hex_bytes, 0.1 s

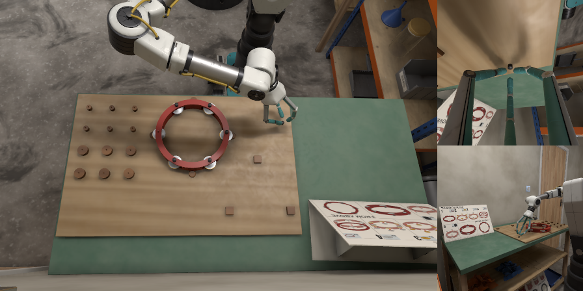R 286 972 447, 44 88 -15, 69 -23 68, 19, tips 0 -16 199, 14 8 199, -14 8 200. Base. Camera 1020, 5 94 33, 100 -6 0

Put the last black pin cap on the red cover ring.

7F28048058698BA7FAE44800800800800800800800800800800800800
